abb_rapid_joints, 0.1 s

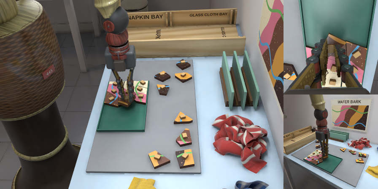R joints -6 26 43 99 1 12 71, 485 52 72, 1 0 -100, -91 -42 -1, 13. Torso joints 372. Camera 970 -655 768, -40 66 -64, 89 45 -9
MoveAbsJ [-6.3,26.0,42.9,98.6,0.9,11.8,70.7], vmax, fine, tool0;
g_MoveTo 12.6;
Set_torso [372.4];

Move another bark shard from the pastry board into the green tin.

MoveAbsJ [-6.5,27.1,43.3,98.0,-1.5,11.3,74.3], vmax, fine, tool0;
g_MoveTo 10.7;
